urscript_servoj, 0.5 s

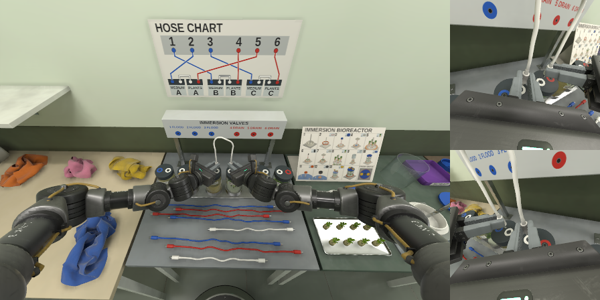R joints 53 29 -96 100 21 -40 61, 613 -32 209, 80 50 -35, 53 -85 0, 12. L joints 53 31 -95 100 19 -36 61, 614 42 209, 78 -53 -34, -56 -83 0, 12. Torso joints 882. Base. Head 0 45. Camera 132 0 780, 71 0 -70, 0 -100 0
servoj([0.9328, 0.5033, -1.6678, 1.7523, 0.3693, -0.6945, 1.0561]) # right
rq_move(227) # right
servoj([0.9330, 0.5387, -1.6600, 1.7495, 0.3400, -0.6216, 1.0604]) # left
rq_move(227) # left
set_torso([0.882])
set_base([0.000, 0.000, 0.0000])
set_head([-0.0012, 0.7817])

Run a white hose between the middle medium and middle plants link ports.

servoj([0.9093, 0.4895, -1.6768, 1.7146, 0.3956, -0.6649, 1.0399]) # right
rq_move(255) # right
servoj([0.9087, 0.5254, -1.6645, 1.7099, 0.3617, -0.5907, 1.0452]) # left
rq_move(255) # left
